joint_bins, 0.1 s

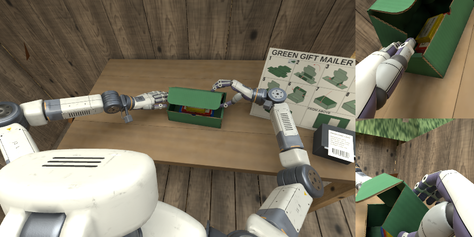R joints 57 33 -44 62 141 -69 -51, 629 -110 931, -22 83 -51, 47 55 69, 61, tips 15 9 124, 22 85 125, 4 84 125, -13 85 122, -26 83 111. L joints 108 60 -122 113 78 -20 17, 556 170 854, 19 -18 -96, -69 68 -26, 29, tips 55 -104 74, 27 -143 98, 4 -153 102, -18 -145 97, -40 -123 85. Torso joints 565. Base. Camera 62 -140 1533, 56 23 -80, 25 -96 -10

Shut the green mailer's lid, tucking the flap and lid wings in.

128 128 128 128 128 128 128 153 128 128 128 128 128 128 128 128 128 128 128 128 128 128 128 128 128 128 128 128 128 128 79 128 128 128 128 128 128 128 128 128 128 128 128 128 128 128 128 128 128 128
